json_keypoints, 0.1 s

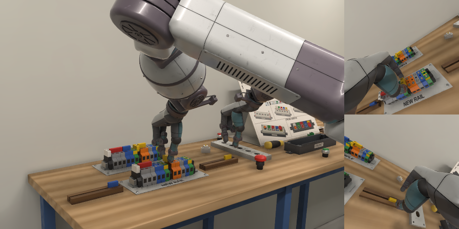R 807 47 88, 7 0 -100, 100 -1 7, 19, tips 21 30 153, 22 85 155, 9 54 93. L 769 325 82, 3 0 -100, -98 -18 -3, 11, tips 22 -34 153, 24 -77 155, 9 -55 79. Camera -262 860 451, 86 -46 -20, -47 -88 2
{"right": {"points": [798.4, 46.8, 207.4, 787.9, 47.3, 86.3, 826.8, 47.0, 89.2], "thumb": [21.4, 30.4, 153.0], "index": [22.4, 85.3, 155.1], "middle": [9.0, 54.3, 92.6]}, "left": {"points": [766.0, 324.1, 201.7, 753.8, 321.9, 81.3, 784.5, 327.5, 82.1], "thumb": [21.5, -34.2, 153.1], "index": [23.6, -76.7, 155.1], "middle": [8.6, -54.9, 79.3]}}

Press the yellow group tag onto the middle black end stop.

{"right": {"points": [798.8, 48.0, 203.1, 788.9, 48.1, 82.0, 826.9, 47.6, 84.9], "thumb": [21.4, 31.8, 153.0], "index": [22.9, 82.9, 155.1], "middle": [9.0, 54.3, 92.7]}, "left": {"points": [766.3, 324.3, 198.3, 759.4, 323.1, 78.1, 779.1, 326.7, 78.6], "thumb": [23.2, -48.0, 149.7], "index": [25.6, -63.3, 151.3]}}
